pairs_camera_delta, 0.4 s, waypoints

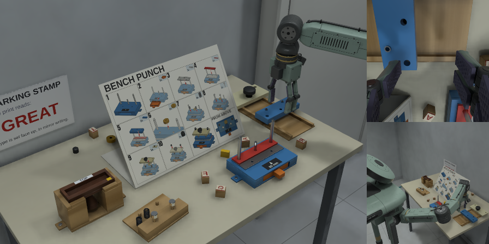R 310 -63 1462, 1 84 55, 62 43 -66, 66. Base. Camera 1657, -1 -83 -55

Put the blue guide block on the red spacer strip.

position x=+8 y=-39 z=+53 rotation rx=+0.5 ry=+0.1 rz=+0.0 | base forward=+0 left=+0 turn_left=+0.0
